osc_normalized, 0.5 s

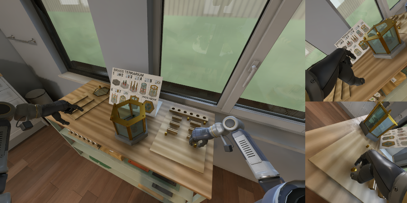R 424 -286 30, 0 0 -100, 33 94 1, 16, tips 15 26 124, 15 69 126, 6 43 74, -10 40 66, -21 39 60. L 552 366 202, 24 -24 -94, -67 66 -34, 51, tips 15 -2 124, 15 -92 125, 6 -44 74, -10 -40 66, -21 -39 60. Base. Camera 117 -7 650, 75 -7 -65, -9 -100 0

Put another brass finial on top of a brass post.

[0.003, -0.002, -0.009, -0.013, 0.003, 0.014, 0.85, -0.004, 0.033, 0.000, 0.007, -0.041, 0.001, 0.000, 0.000, 0.000, 0.000, 0.000, 0.000, 0.000, 0.000, 0.000, 0.000, 0.000, 0.000, 0.000, 0.000, 0.000, -0.06, 0.000, 0.000, 0.000, 0.000, 0.000, 0.000, 0.000, 0.000, 0.000, 0.000, 0.000, 0.000, 0.000, 0.000, 0.000, 0.000, 0.000, 0.000]
